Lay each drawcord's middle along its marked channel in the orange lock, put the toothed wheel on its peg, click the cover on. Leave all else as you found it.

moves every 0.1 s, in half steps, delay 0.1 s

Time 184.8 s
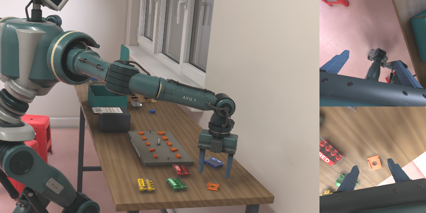C516 R549637562500600500596500473070e475567556 L382608761500600500590500456110e308567766

hold
hold
R499518493500494500476
R499536486500490500500
R500540484500490500500
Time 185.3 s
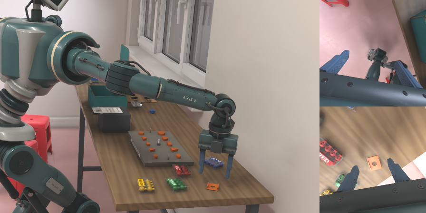C516 R550638562500600500597500474066e476567556 L382608761500600500590500455110e308567766

R499532488500494500500
R500526496
R500522500
R500512500
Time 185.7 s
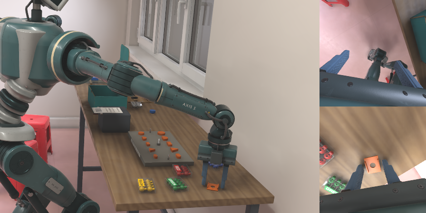C516 R549646559500600500598500479046e478568557 L382608761500600500590500455110e308567766

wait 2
R498506499500500500460
R498506499500500500460
R498506499499500502460
hold
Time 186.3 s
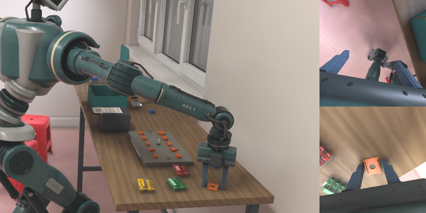C516 R549646559500600500598500479046e478568557 L382608761500600500590500456110e308567766

hold
R498506499502500501500
R498506499502500501463
hold
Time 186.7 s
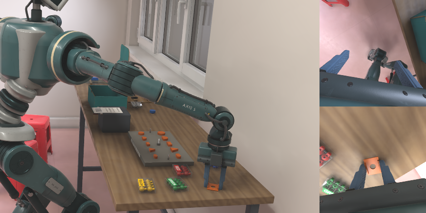C516 R549646559500600500598500479034e478568558 L382608761500600500590500456110e308567766

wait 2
R496486503
R493464510500498500500e482504488
R481438531500496500500
R467426553500492500500
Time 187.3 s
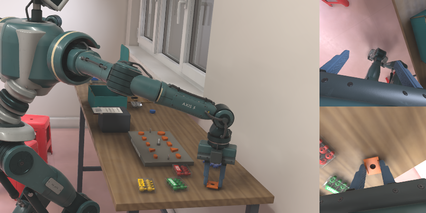C516 R549645560500600500598500479033e476568556 L382608761500600500590500455110e308567766

R452430572502490501500
R442444587501490503500
R434466598499490502500e470500484
R429482603499490502500
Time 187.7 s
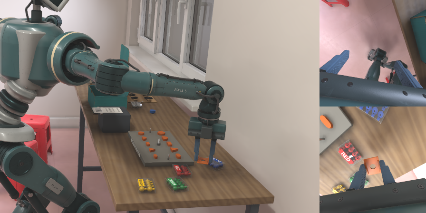C516 R540629574500600500599500486033e468566552 L382608761500600500590500456110e308567766

R426490604502492501500
R426492604501492503500
R427492606501490503500
R427492606501490503500e519506508
